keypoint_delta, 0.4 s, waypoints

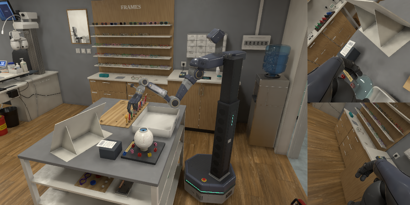R 498 557 2216, -8 99 13, -54 -16 83, 54, tips 15 12 125, 24 81 125, 6 81 126, -10 41 66, -21 39 60. L -170 661 1458, 0 100 0, 63 0 78, 51, tips 15 -12 124, 24 -78 125, 6 -78 125, -10 -43 56, -22 -42 51. Base. Camera 1688, -1 38 93, 100 2 0

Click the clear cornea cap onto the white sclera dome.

R500500500502501496498499504t500499500i500500500m500501500l500500500 L500500500491500488509500512t502477496i499513498m500511497r500501500l501500500 B487527492
